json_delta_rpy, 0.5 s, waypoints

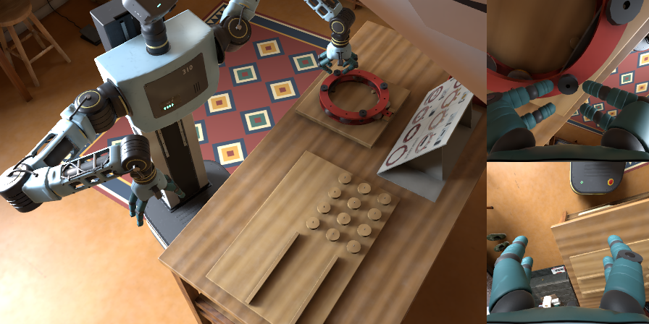R 355 -240 214, 0 0 -100, 0 100 0, 112, tips 19 -66 131, 19 66 131, -19 66 131, -19 -66 131. L 212 586 57, 1 0 -100, -69 -72 -1, 34, tips 19 25 109, 19 -25 110, -19 -25 110, -19 24 109. Base. Camera 1030 -386 1248, -49 31 -81, 62 78 -7

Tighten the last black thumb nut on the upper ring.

{"right": {"position": {"x": 0.0, "y": -0.3, "z": 0.1}, "rotation": {"roll": 0.1, "pitch": 0.0, "yaw": 0.0}, "thumb": {"thumb_x": 0.0, "thumb_y": 0.1, "thumb_z": 0.0}, "ring": {"ring_x": 0.0, "ring_y": 0.1, "ring_z": 0.0}}, "left": {"position": {"x": -1.4, "y": -24.4, "z": 0.0}, "rotation": {"roll": 0.1, "pitch": 0.0, "yaw": 80.0}, "grip": 0.31, "thumb": {"thumb_x": 0.0, "thumb_y": -0.1, "thumb_z": -0.1}, "index": {"index_x": 0.0, "index_y": 0.2, "index_z": -0.1}, "middle": {"middle_x": 0.0, "middle_y": -0.1, "middle_z": 0.1}, "ring": {"ring_x": 0.0, "ring_y": 0.2, "ring_z": 0.1}}, "base": {"forward": -0.1, "left": -0.1, "turn_left": 0.0}}
